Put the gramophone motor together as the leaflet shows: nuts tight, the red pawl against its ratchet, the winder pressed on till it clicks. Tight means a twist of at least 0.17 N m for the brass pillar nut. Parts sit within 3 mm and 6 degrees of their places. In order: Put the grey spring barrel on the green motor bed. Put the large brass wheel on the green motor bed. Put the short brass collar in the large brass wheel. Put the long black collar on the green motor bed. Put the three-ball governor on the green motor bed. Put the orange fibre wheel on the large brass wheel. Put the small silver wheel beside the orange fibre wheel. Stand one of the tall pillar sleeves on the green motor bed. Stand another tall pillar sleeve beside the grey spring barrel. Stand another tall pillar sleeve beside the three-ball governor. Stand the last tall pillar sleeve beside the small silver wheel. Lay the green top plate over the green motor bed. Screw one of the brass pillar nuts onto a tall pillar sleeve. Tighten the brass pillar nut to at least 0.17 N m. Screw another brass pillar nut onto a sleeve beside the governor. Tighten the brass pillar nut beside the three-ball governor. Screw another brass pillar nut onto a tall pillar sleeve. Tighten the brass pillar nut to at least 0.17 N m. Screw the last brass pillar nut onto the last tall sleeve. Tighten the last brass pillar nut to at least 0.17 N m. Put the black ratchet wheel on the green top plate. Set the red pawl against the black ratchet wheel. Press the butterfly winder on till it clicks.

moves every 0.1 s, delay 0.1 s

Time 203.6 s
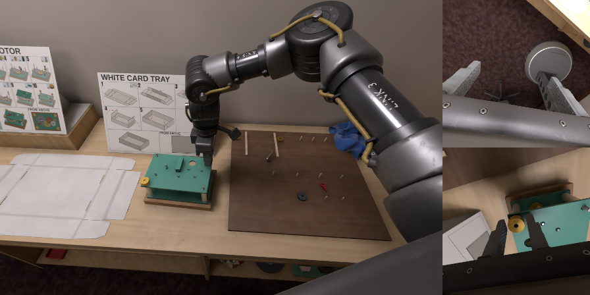C548 R491636358501600500510500401032e543538345 L373588256500600500596500528110e359500198 E483548

R501500501500440501500
R501500500500440500500
R500499500500440500500e497493498
R500499500500440500500
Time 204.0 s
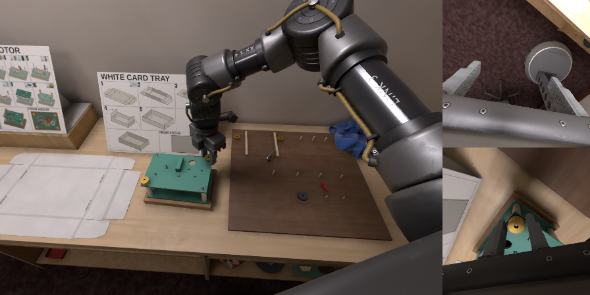C548 R491636358500600500581500442032e541533344 L373587256500600500596500528110e359499198 E483548

R500500500500440500500e501499500
R500500500500440500500e502502501
R500500500500440500500
R501501500500440500500e501499500
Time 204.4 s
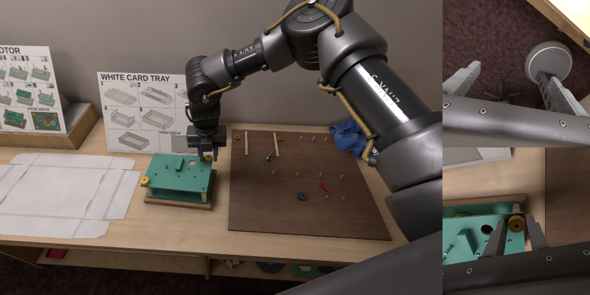C548 R491636358500600500597500522032e541532343 L373587256500600500596500528110e359499198 E483548

R500500500500439501500e501500500
R500500500500439501500e503502501
R500500500500440500500e500500500
R500500500500440500500e499500500
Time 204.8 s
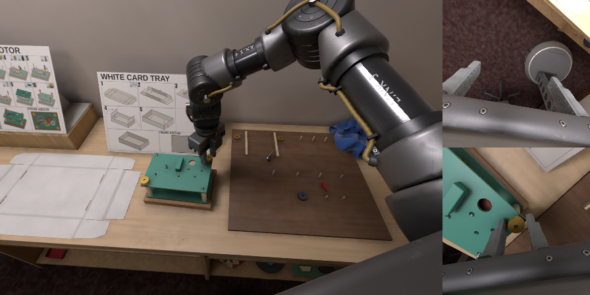C548 R491636358500600500546500589032e541532343 L373587256500600500596500528110e359499198 E483548

R500500500500440500500e500500500
R500500500500440500500e500500500
R501500500500440500500e501503501
R500500500500440500500
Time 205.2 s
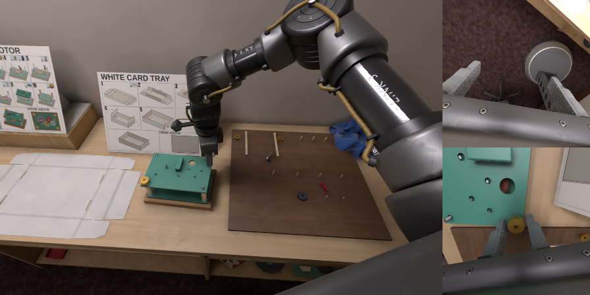C548 R491636358500600500464500593032e541533344 L373587256500600500596500528110e359499198 E483548

R500500500500440500500e499501500
R500500500500439500500
R500500500500452500500
R500500500500475500500
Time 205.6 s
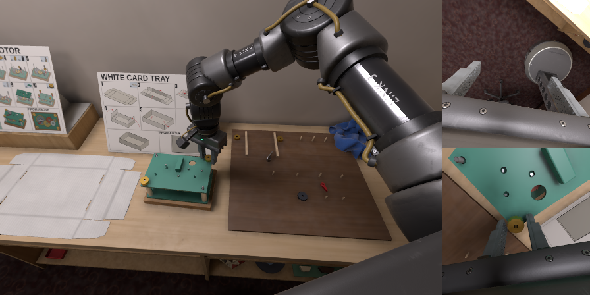C548 R491636358500600500408500539032e540531343 L373587256500600500596500528110e359499198 E483548

R500500499500493500500
hold
R501499500
R501499500500500500486
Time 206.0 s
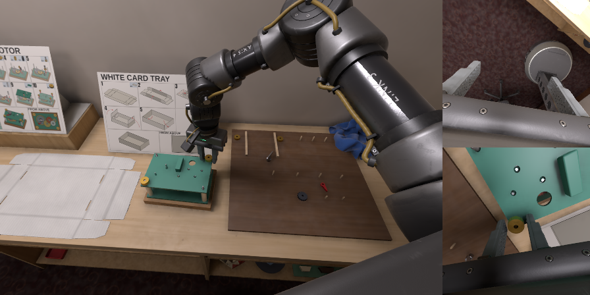C548 R491636358500600500406500534032e540531343 L373587256500600500596500528110e359499198 E483548

hold
R500500500
hold
hold
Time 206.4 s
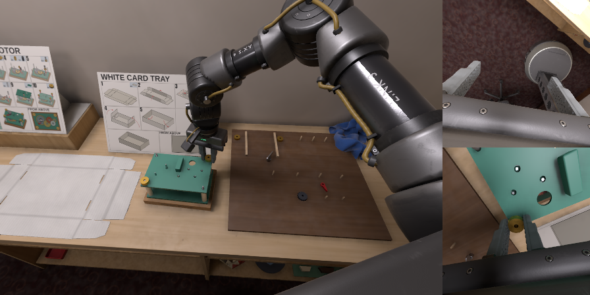C548 R491636358500600500406500533023e540531343 L373587256500600500596500528110e359499198 E483548

hold
R500500500500504500494
R500500500500524500500
R500500500500545500500
R500501500500556500500
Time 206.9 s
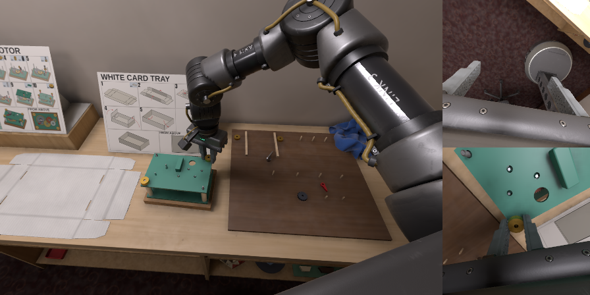C548 R491636358500600500421500561023e541533343 L373587256500600500596500528110e359499198 E483548

R500501500500559500500
R500501500500559500500
R500501500500559500500
R500501500500558500500
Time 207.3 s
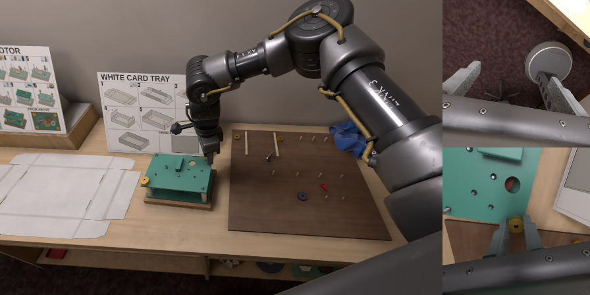C548 R491636358500600500492500600023e544539345 L373587256500600500596500528110e359499198 E483548

R500501500500558500500
R500501500500559500500
R500501500500559500500e502505501
R500501500500559500500e500501500
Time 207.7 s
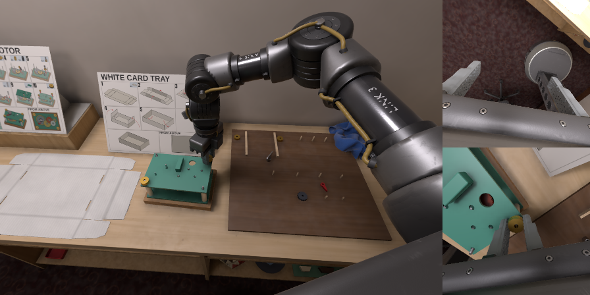C548 R491636358500600500568500573023e546543346 L373587256500600500596500528110e359499198 E483548

R500501500500559500500e500499500
R500501500500560500500e500502500
R500501500500560500500e500500500
R500501500500560500500e500501500
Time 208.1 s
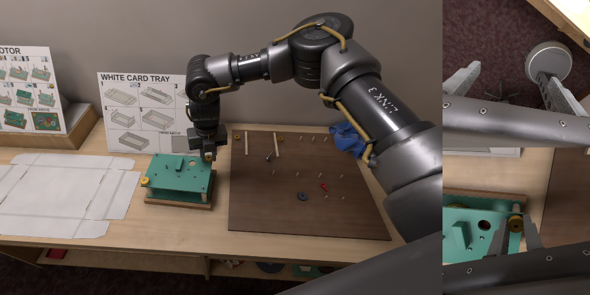C548 R491636358500600500600500498023e546543346 L373587256500600500596500528110e359499198 E483548

R500501500500559500500e500500500
R500501500500559500500e500501500
R500501500499559500500e500501500
R500501500499559500500e500501500
